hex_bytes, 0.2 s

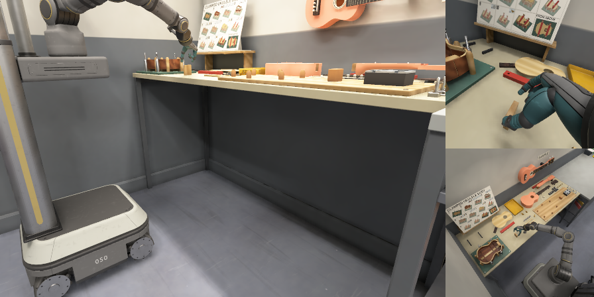R -177 4 1390, -35 84 41, 76 0 65, 33, tips 13 8 104, 13 71 105, 5 36 63. Base. Camera 877, 0 32 95, 100 1 0

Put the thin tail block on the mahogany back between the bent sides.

7677FD8ED7F67FF81296A800800800800800800800800800800800800
